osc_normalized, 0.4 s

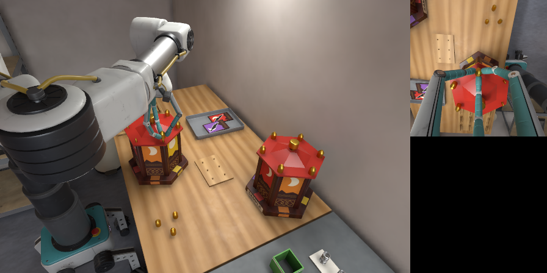R 420 -263 218, 0 0 -100, -87 50 0, 12, tips 0 -14 199, 11 7 199, -9 5 200. Camera 254 -837 674, 38 68 -63, 88 -48 1

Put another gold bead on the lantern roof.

[-0.003, -0.002, -0.076, 0.000, 0.000, 0.000, 1.00, 0.000, 0.000, 0.000, 0.000, 0.000, 0.000, 0.000, 0.000, 0.000]
